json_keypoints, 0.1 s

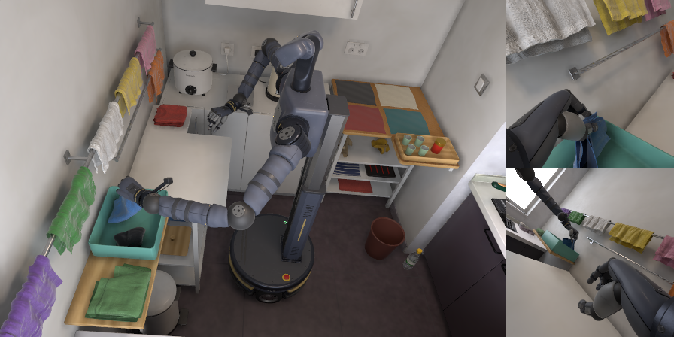R 407 -194 152, 44 55 -71, 44 55 71, 22, tips 15 21 124, 15 72 125, 6 44 74, -10 40 66, -21 39 60. L 673 298 232, 32 -46 -83, -77 38 -50, 0, tips 15 -38 125, 16 -54 126, 7 -45 63, -10 -43 56, -22 -42 51. Base. Camera 257 1202 1370, -4 -69 -73, -99 -4 9
{"right": {"points": [353.7, -260.0, 236.8, 397.5, -205.5, 137.1, 416.0, -182.5, 166.5], "thumb": [15.0, 21.1, 124.3], "index": [15.4, 71.8, 125.4], "middle": [6.0, 43.7, 74.4], "ring": [-9.9, 40.4, 66.2], "little": [-21.5, 39.1, 59.8]}, "left": {"points": [635.1, 353.3, 331.3, 665.3, 302.3, 226.5, 680.8, 294.6, 236.6], "thumb": [15.4, -38.3, 125.2], "index": [16.2, -53.7, 126.2], "middle": [6.7, -44.9, 62.9], "ring": [-9.9, -43.1, 56.0], "little": [-21.8, -41.6, 50.6]}, "base": [0.0, 0.0, 0.000]}

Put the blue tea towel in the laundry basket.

{"right": {"points": [353.8, -260.1, 236.7, 397.6, -205.7, 136.9, 416.2, -182.6, 166.5], "thumb": [15.1, 20.9, 124.3], "index": [15.3, 71.9, 125.5], "middle": [5.6, 43.8, 73.9], "ring": [-10.2, 40.4, 66.4], "little": [-20.8, 39.1, 60.0]}, "left": {"points": [626.5, 347.4, 323.2, 653.3, 298.6, 216.5, 669.5, 291.4, 225.7], "thumb": [18.2, -67.5, 112.1], "index": [22.1, -25.0, 112.3], "middle": [6.7, -44.7, 63.0], "ring": [-10.0, -43.3, 55.9], "little": [-21.4, -41.2, 51.3]}}
